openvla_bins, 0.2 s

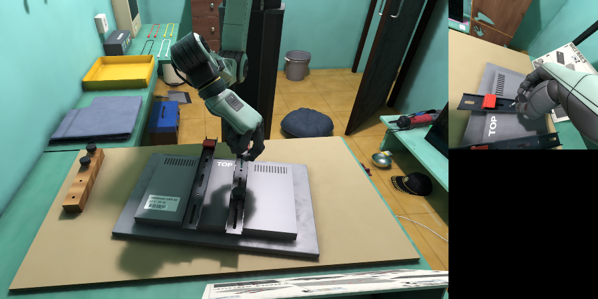R 45 2 718, 1 78 62, 85 32 -41, 19, tips 19 37 148, 31 76 150, 8 75 150, -14 52 67. Base. Camera 595, -1 -78 -62

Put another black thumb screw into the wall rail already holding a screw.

128 130 130 128 128 128 10 127 128 129 128 128 128 128 128 128 128 127 130 128 128 128
